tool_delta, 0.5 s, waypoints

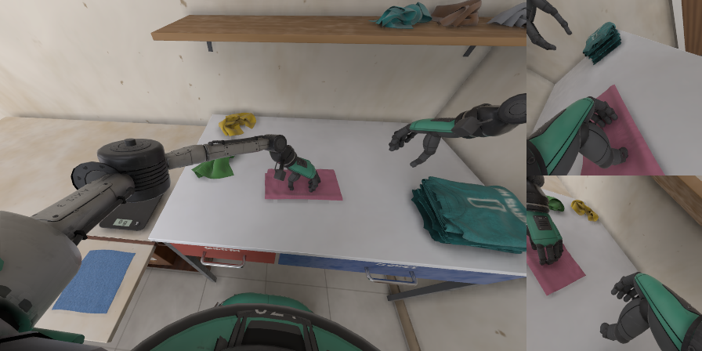R 404 349 374, 0 100 1, -34 -1 94, 55, tips 15 12 124, 21 81 125, 4 82 125, -13 82 121, -27 84 109. L 137 518 380, 3 100 -1, -100 3 5, 53, tips 15 -12 124, 21 -80 126, 4 -80 125, -13 -80 122, -28 -82 109. Base. Head 6 46. Camera 1354, -1 76 65, 100 1 0

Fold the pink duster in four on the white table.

R500500500500500500501t500500500i500500500m500500500r500500500 L500501502500500500467t501475496i500513498m500508499r500508500l500508500 B500500500
